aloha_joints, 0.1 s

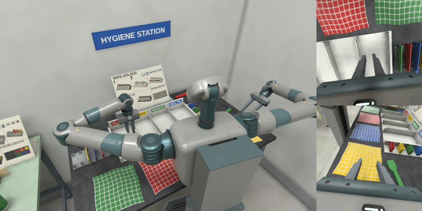R joints 70 94 -82 89 -40 93 -108, 374 -533 123, -13 76 -64, 99 17 0, 54. L joints 91 64 -83 136 -84 95 -97, 422 299 134, 0 0 -100, -18 98 0, 24. Torso joints 665. Base. Camera -444 334 982, 78 -20 -60, -28 -96 -4
[1.580, 1.115, -1.443, 2.378, -1.471, 1.663, -1.691, 0.19, 1.223, 1.632, -1.424, 1.555, -0.705, 1.626, -1.885, 0.42, 0.665, 0.000, 0.000, 0.000]

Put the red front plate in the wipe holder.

[1.575, 1.108, -1.447, 2.360, -1.477, 1.662, -1.702, 0.19, 1.224, 1.617, -1.423, 1.541, -0.708, 1.628, -1.881, 0.42, 0.665, -0.045, 0.000, 0.000]
